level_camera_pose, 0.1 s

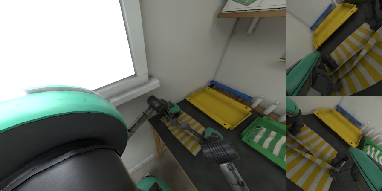R 211 499 196, -8 99 11, 73 -1 68, 0, tips 16 42 123, 23 56 125, 6 56 125, -10 44 56, -22 42 51. L 106 500 341, -2 100 9, -88 2 -47, 36, tips 14 -21 124, 23 -72 125, 6 -73 124, -10 -41 64, -22 -40 58. Base. Head 50 35. Camera 515, -9 66 75, 99 14 0
R553625299492599511573499568000t500500500i500500500m500500500r500500500l500500500 L527625335498600509412502453036t500500500i500500500m500500500r500500500l500500500 B500500500 E500500

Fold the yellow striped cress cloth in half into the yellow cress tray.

Rt501511496i499494498m500494498l500500501 L527626336498600509412503453021t502489498i500504500m500504500r500500497l501500498
